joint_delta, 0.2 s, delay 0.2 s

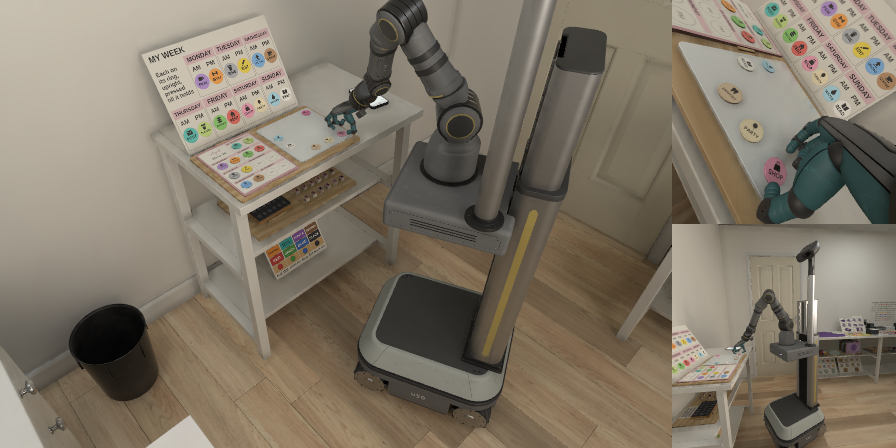R joints -17 30 -49 134 114 34 -121, 419 -141 23, 0 0 -100, 99 -11 0, 26, tips 13 13 91, 13 66 92, 5 36 62. Torso joints 501. Base. Camera -86 1085 877, 29 -67 -68, -92 -39 -1

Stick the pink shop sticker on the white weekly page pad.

R510536512493538522477490t501507500i501495500m500500500 B500500500
